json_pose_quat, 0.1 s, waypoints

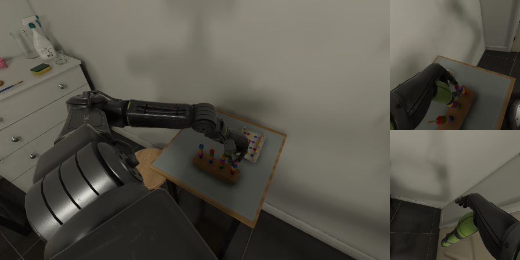R 465 -266 394, 0 0 -100, 100 0 0, 96, tips 15 -12 123, 21 106 124, 4 106 125, -13 107 122, -28 104 102. L 409 267 109, -5 -15 -99, -97 26 1, 5, tips 16 -33 124, 15 -61 126, 7 -44 67, -10 -42 60, -21 -41 54. Base. Head 51 46. Camera 72 64 635, 43 55 -72, 78 -62 0
{"right": {"position": [0.465, -0.266, 0.394], "rotation": [0.001, -0.707, -0.707, 0.000], "gripper": 0.096, "thumb": [0.015, -0.012, 0.123], "index": [0.021, 0.106, 0.124], "middle": [0.004, 0.106, 0.125], "ring": [-0.013, 0.107, 0.122], "little": [-0.028, 0.104, 0.102]}, "left": {"position": [0.409, 0.267, 0.109], "rotation": [0.065, 0.606, -0.792, 0.046], "gripper": 0.005, "thumb": [0.016, -0.033, 0.124], "index": [0.015, -0.061, 0.126], "middle": [0.007, -0.044, 0.067], "ring": [-0.010, -0.042, 0.060], "little": [-0.021, -0.041, 0.054]}, "base": [0.000, 0.000, 0.000], "head": [0.897, 0.797]}

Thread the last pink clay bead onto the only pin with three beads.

{"left": {"position": [0.409, 0.267, 0.108], "gripper": 0.000, "thumb": [0.015, -0.038, 0.123], "index": [0.016, -0.056, 0.124], "middle": [0.007, -0.044, 0.068]}, "base": [0.000, 0.000, -0.001], "head": [0.880, 0.797]}
